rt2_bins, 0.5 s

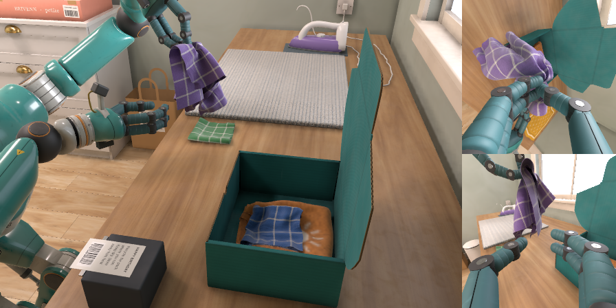R 521 58 1021, 55 83 -7, 83 -56 0, 34, tips 0 -26 145, 12 25 146, -12 25 147. L 557 171 1129, 64 -25 -72, 67 -26 69, 0, tips 0 4 144, 12 -2 146, -12 -4 147. Base. Camera 848 -644 1382, -20 83 -53, 97 23 0

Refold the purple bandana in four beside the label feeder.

0 148 160 129 130 128 113 188 128 128 128 128 128 128 128 128 128 128 128 128 128 128 128 255 128 128 128 128 128 128 128 128 128 128 128 128
